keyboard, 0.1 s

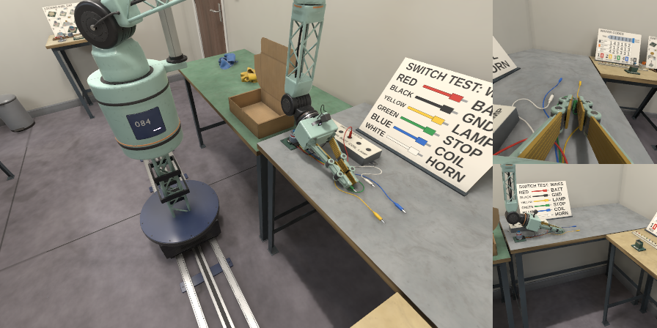R 295 588 559, 40 40 -82, -90 0 -44, 14. Base. Camera 613, -4 67 75, 100 6 0

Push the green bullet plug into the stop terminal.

> x14
